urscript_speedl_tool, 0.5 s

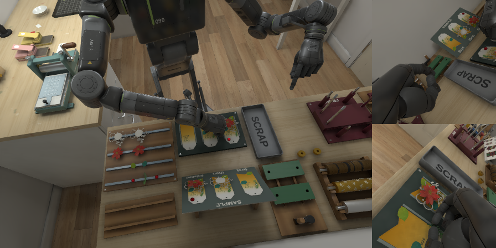R 51 726 385, 0 100 0, 99 0 16, 0, tips 17 35 106, 19 56 108, 7 43 72, -10 41 65, -22 39 58. L 358 585 515, -9 96 -26, 29 28 92, 0, tips 33 -78 94, 29 -110 122, 6 -40 64, -10 -38 59, -22 -38 55. Base. Camera 747, -8 86 50, 100 9 0

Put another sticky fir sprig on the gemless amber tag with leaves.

speedl(in_tool([-0.001, -0.001, 0.021, -0.02, -0.01, 0.25]), a=5) # right
rq_move(254) # right
set_thumb([0.000, 0.000, 0.000]) # right
set_index([0.000, 0.000, 0.000]) # right
set_middle([0.000, 0.000, 0.000]) # right
set_ring([0.000, 0.000, 0.000]) # right
set_little([0.000, 0.000, 0.000]) # right
speedl(in_tool([0.000, 0.000, 0.000, 0.00, 0.00, 0.00]), a=5) # left
rq_move(255) # left
set_thumb([0.000, 0.000, 0.000]) # left
set_index([0.000, 0.000, 0.000]) # left
set_middle([0.000, 0.000, 0.000]) # left
set_ring([0.000, 0.000, 0.000]) # left
set_little([0.000, 0.000, 0.000]) # left
set_base([0.000, 0.000, 0.000])
